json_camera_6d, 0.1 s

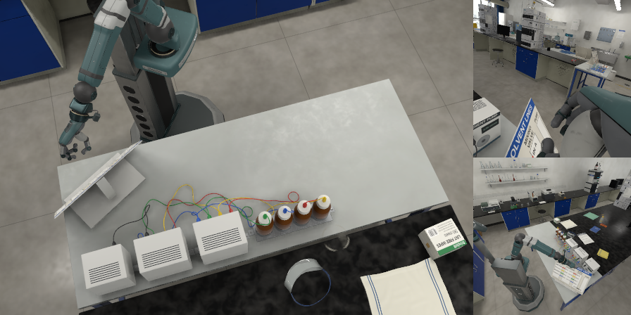R -556 -3 1752, 23 79 57, -85 45 -28, 10, tips 18 29 106, 18 65 108, 6 43 75. Base. Camera 1943, -3 -41 -91
{"arm": {"position": [-0.556, -0.003, 1.752], "rotation": [0.476, 0.422, -0.771, -0.849, 0.450, -0.278], "gripper": 0.010, "thumb": [0.018, 0.029, 0.106], "index": [0.018, 0.065, 0.108], "middle": [0.006, 0.043, 0.075]}, "base": [0.000, 0.000, 0.000]}

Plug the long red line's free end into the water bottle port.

{"arm": {"position": [-0.559, -0.003, 1.761], "rotation": [0.478, 0.434, -0.763, -0.848, 0.453, -0.273], "gripper": 0.008, "thumb": [0.018, 0.031, 0.106], "index": [0.018, 0.062, 0.108], "middle": [0.006, 0.043, 0.075]}, "base": [0.000, 0.000, 0.000]}
